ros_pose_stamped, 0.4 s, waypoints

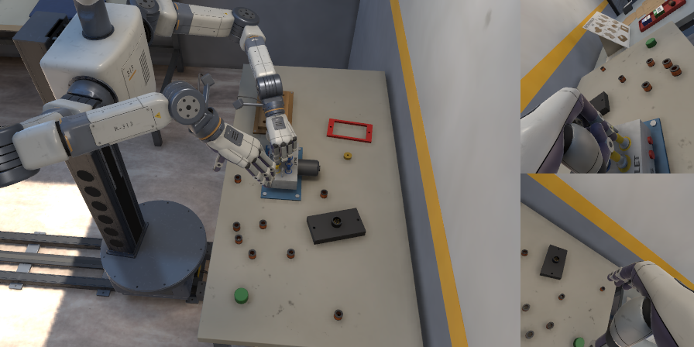R 485 -320 373, 0 0 -100, 100 0 0, 96, tips 15 -12 123, 21 106 124, 4 106 125, -13 107 122, -28 104 102. L 529 -42 96, 12 -26 -96, -40 87 -28, 0, tips 21 -43 81, 18 -45 123, 6 -44 74, -10 -40 66, -22 -39 59. Base. Camera 628 -946 1144, -11 63 -77, 99 17 0
right_pose: {position: {x: 0.4847, y: -0.3199, z: 0.3726}, orientation: {x: 0.707, y: 0.707, z: 0.001, w: 0.001}}
right_gripper: {position: 0.0960}
right_thumb: {thumb_x: 0.0149, thumb_y: -0.0120, thumb_z: 0.1231}
right_index: {index_x: 0.0211, index_y: 0.1056, index_z: 0.1242}
right_middle: {middle_x: 0.0039, middle_y: 0.1063, middle_z: 0.1253}
right_ring: {ring_x: -0.0126, ring_y: 0.1067, ring_z: 0.1216}
right_little: {little_x: -0.0281, little_y: 0.1044, little_z: 0.1022}
left_pose: {position: {x: 0.5291, y: -0.0424, z: 0.0959}, orientation: {x: -0.213, y: 0.966, z: -0.140, w: 0.032}}
left_gripper: {position: 0.0000}
left_thumb: {thumb_x: 0.0210, thumb_y: -0.0433, thumb_z: 0.0805}
left_index: {index_x: 0.0177, index_y: -0.0451, index_z: 0.1235}
left_middle: {middle_x: 0.0061, middle_y: -0.0437, middle_z: 0.0742}
left_ring: {ring_x: -0.0099, ring_y: -0.0403, ring_z: 0.0662}
left_little: {little_x: -0.0222, little_y: -0.0390, little_z: 0.0595}
base: {forward: 0.0000, left: 0.0000, turn_left: 0.000}

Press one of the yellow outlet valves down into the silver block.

right_pose: {position: {x: 0.4877, y: -0.3198, z: 0.3717}, orientation: {x: 0.707, y: 0.707, z: 0.000, w: 0.000}}
left_pose: {position: {x: 0.5287, y: -0.0416, z: 0.0938}, orientation: {x: -0.214, y: 0.968, z: -0.127, w: 0.028}}
left_thumb: {thumb_x: 0.0211, thumb_y: -0.0439, thumb_z: 0.0804}
left_index: {index_x: 0.0177, index_y: -0.0445, index_z: 0.1236}
left_middle: {middle_x: 0.0059, middle_y: -0.0435, middle_z: 0.0750}
left_ring: {ring_x: -0.0097, ring_y: -0.0397, ring_z: 0.0669}
left_little: {little_x: -0.0222, little_y: -0.0390, little_z: 0.0594}
base: {forward: 0.0001, left: 0.0000, turn_left: 0.000}
